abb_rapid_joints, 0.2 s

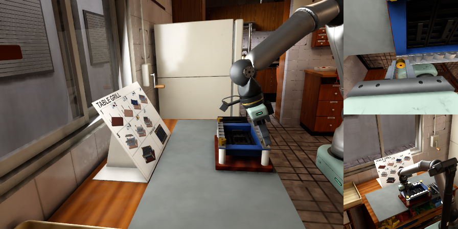R joints -11 18 12 107 4 75 21, 398 172 120, -35 0 -94, 1 -100 0, 23. Torso joints 480. Base. Camera 568 865 410, 17 -94 -29, -98 -17 -5
MoveAbsJ [-11.3,17.9,12.4,106.6,4.3,74.8,21.4], vmax, fine, tool0;
g_MoveTo 23.3;
Set_torso [479.5];
Set_base [0.0,0.0,0.0];

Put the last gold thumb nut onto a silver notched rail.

MoveAbsJ [-11.3,18.0,12.4,106.7,4.3,74.7,21.4], vmax, fine, tool0;
g_MoveTo 38.3;
Set_base [-0.2,0.0,0.0];
